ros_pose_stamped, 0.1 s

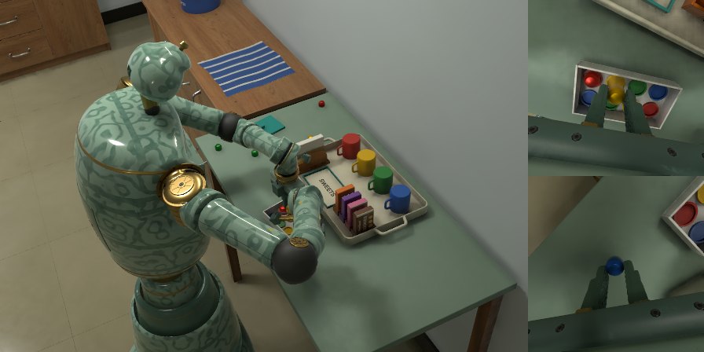R 350 -298 856, 0 0 -100, 47 88 0, 23. L 389 -103 854, 0 0 -100, 16 -99 0, 23. Base. Camera -92 -1236 2110, 25 69 -67, 90 -42 -10
right_pose: {position: {x: 0.3499, y: -0.2979, z: 0.8560}, orientation: {x: 0.240, y: 0.971, z: 0.002, w: 0.001}}
right_gripper: {position: 0.0227}
left_pose: {position: {x: 0.3890, y: -0.1035, z: 0.8544}, orientation: {x: -0.997, y: -0.083, z: 0.000, w: 0.000}}
left_gripper: {position: 0.0229}
base: {forward: 0.0000, left: 0.0000, turn_left: 0.000}

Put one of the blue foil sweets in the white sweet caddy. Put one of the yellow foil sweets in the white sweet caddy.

right_gripper: {position: 0.0207}
left_pose: {position: {x: 0.3890, y: -0.1027, z: 0.8429}, orientation: {x: -0.997, y: -0.083, z: 0.000, w: 0.000}}
left_gripper: {position: 0.0208}
